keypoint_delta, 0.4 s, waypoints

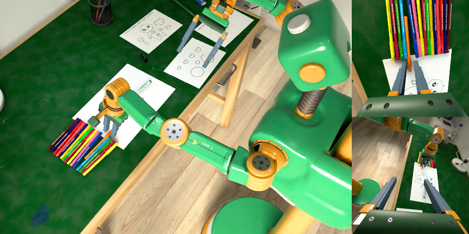R 83 825 807, -49 65 -58, -85 -21 48, 77. L -167 1025 667, -19 98 6, -81 -19 55, 19. Camera 1791, 3 82 58, 100 -4 0

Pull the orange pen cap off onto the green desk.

R499500501501500499501501499 L501504501515504489484497510
